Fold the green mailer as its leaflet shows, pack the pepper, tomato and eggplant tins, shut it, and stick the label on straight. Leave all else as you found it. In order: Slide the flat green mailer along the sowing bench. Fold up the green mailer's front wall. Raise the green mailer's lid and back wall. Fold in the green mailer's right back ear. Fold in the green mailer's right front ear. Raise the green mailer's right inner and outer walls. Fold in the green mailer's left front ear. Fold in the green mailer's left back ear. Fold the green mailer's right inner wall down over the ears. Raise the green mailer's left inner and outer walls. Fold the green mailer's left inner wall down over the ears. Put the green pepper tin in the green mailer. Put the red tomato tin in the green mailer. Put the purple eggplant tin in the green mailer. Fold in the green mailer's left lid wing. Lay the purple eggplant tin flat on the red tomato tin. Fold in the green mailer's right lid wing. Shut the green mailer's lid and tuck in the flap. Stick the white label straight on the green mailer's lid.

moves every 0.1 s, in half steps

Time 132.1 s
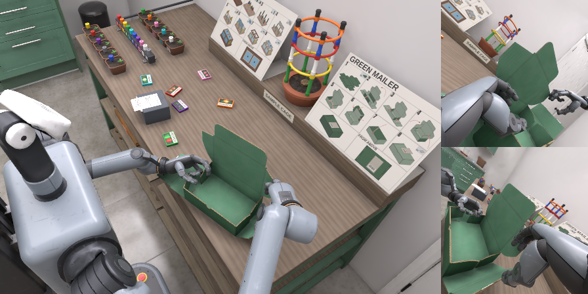C549 R540710382499597526496474596056t517511624i527583624m506583625r487540567e503697273 L486733421568502427427513433041t520480624i526422625m506424624r487460565e351732416

R537506534496512499500
R550504534
R546504543
R533502546 L501516504
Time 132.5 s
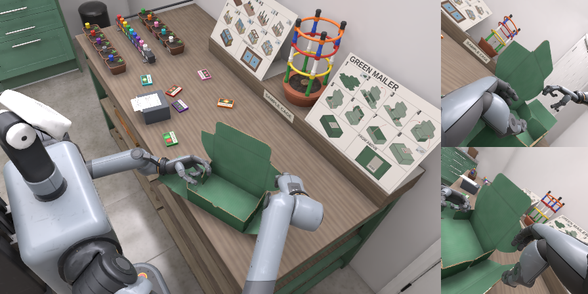C549 R549711389500597524501476597056t517511623i527583624m506583625r487540567e508697282 L486733421568503427428513432043t520482624i526422625m506423624r487460565e351732415

R508502512
R486502471
R469498451502494499500
R465496453504488501500
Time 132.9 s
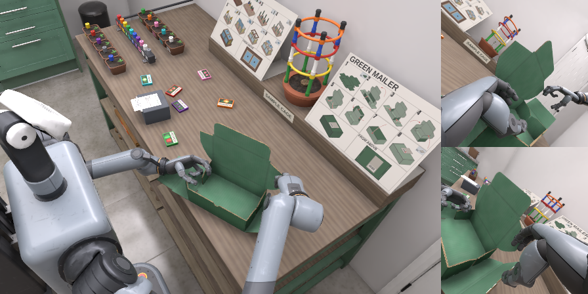C549 R547710386501597525499475597056t517511623i527583624m506583625r487540567e506697278 L486733421569502427428513432044t520483624i526422625m506422624r487460565e351732415

R480492460507480502500
R499486465510474503500
R507484466510470503500
R509486470510470503500
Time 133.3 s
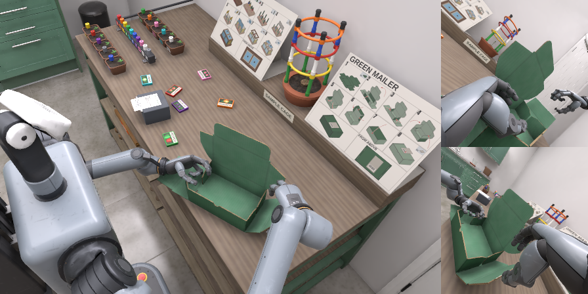C549 R544708378495595531482469593056t517511624i527583624m506583625r487540567e503697274 L486733421568502427427513432044t520483624i526422625m506422624r487460565e351732415

R507490483507482502500
hold
R501502504498498501500
R501502504
